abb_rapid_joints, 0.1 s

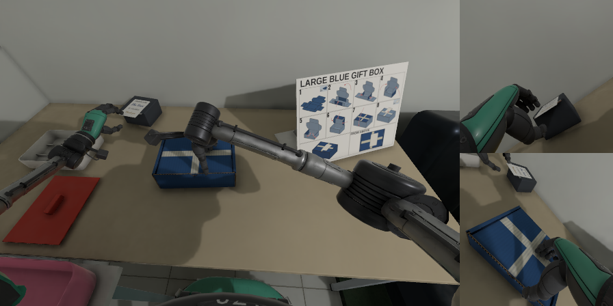R joints 61 8 -72 95 30 -89 59, 453 106 903, -10 -5 -99, 96 26 -11, 75, tips 15 2 125, 21 93 125, 4 92 125, -12 92 122, -28 93 108. L joints 32 54 -39 57 28 29 35, 645 468 885, 80 -13 -58, -57 9 -81, 38, tips 15 -20 124, 21 -73 126, 3 -73 125, -12 -74 122, -28 -76 110. Torso joints 282. Base. Head 3 45. Camera 117 5 1333, 65 4 -76, 6 -100 -1
T_ROB_R: MoveAbsJ [61.3,8.5,-71.9,95.4,30.0,-89.0,58.7], vmax, fine, tool0;
T_ROB_R: g_MoveTo 75.0;
T_ROB_R: Set_thumb [14.7,2.3,124.8];
T_ROB_R: Set_index [21.4,93.1,125.3];
T_ROB_R: Set_middle [3.9,91.5,125.2];
T_ROB_R: Set_ring [-12.4,92.4,121.5];
T_ROB_R: Set_little [-27.7,93.4,107.7];
T_ROB_L: MoveAbsJ [31.7,54.2,-39.1,56.8,27.7,29.1,35.3], vmax, fine, tool0;
T_ROB_L: g_MoveTo 37.7;
T_ROB_L: Set_thumb [14.7,-20.2,124.1];
T_ROB_L: Set_index [20.7,-72.5,125.7];
T_ROB_L: Set_middle [3.5,-73.2,125.3];
T_ROB_L: Set_ring [-12.4,-73.8,121.6];
T_ROB_L: Set_little [-27.7,-75.6,109.5];
Set_torso [282.0];
Set_base [0.0,0.0,0.0];
Set_head [3.5,44.6];

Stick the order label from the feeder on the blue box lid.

T_ROB_R: MoveAbsJ [61.1,8.3,-71.9,94.7,30.4,-88.9,58.4], vmax, fine, tool0;
T_ROB_R: g_MoveTo 76.1;
T_ROB_R: Set_thumb [14.7,2.2,124.7];
T_ROB_R: Set_index [20.9,92.5,125.6];
T_ROB_R: Set_middle [4.0,93.5,125.2];
T_ROB_R: Set_ring [-12.4,92.7,121.5];
T_ROB_R: Set_little [-27.7,93.6,107.6];
T_ROB_L: MoveAbsJ [33.0,53.9,-41.1,55.4,26.2,31.0,37.3], vmax, fine, tool0;
T_ROB_L: g_MoveTo 37.4;
T_ROB_L: Set_thumb [14.4,-20.7,124.2];
T_ROB_L: Set_index [20.6,-72.7,125.7];
T_ROB_L: Set_middle [3.4,-73.3,125.3];
T_ROB_L: Set_ring [-12.5,-73.7,121.6];
T_ROB_L: Set_little [-27.7,-75.5,109.5];
